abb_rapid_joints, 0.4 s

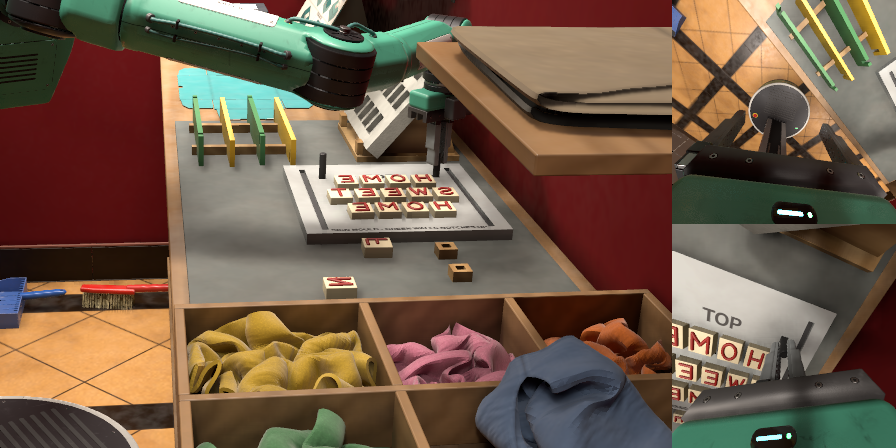R joints 73 44 -75 70 -103 88 -66, 707 -376 62, 0 0 -100, 100 2 0, 11. L joints 103 33 -79 132 109 -95 111, 359 83 284, 0 0 -100, 17 -99 0, 110. Torso joints 613. Base. Camera -552 -1677 636, 58 73 -37, 79 -61 4
T_ROB_R: MoveAbsJ [72.7,43.9,-75.0,70.5,-103.0,88.4,-66.3], vmax, fine, tool0;
T_ROB_R: g_MoveTo 10.7;
T_ROB_L: MoveAbsJ [102.5,32.5,-79.5,132.1,109.4,-95.3,111.0], vmax, fine, tool0;
T_ROB_L: g_MoveTo 110.0;
Set_torso [613.4];
Set_base [0.0,0.0,0.0];

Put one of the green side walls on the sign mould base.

T_ROB_R: MoveAbsJ [74.5,44.2,-74.5,72.7,-102.4,91.0,-64.0], vmax, fine, tool0;
T_ROB_R: g_MoveTo 33.7;
Set_base [0.1,-0.1,0.0];
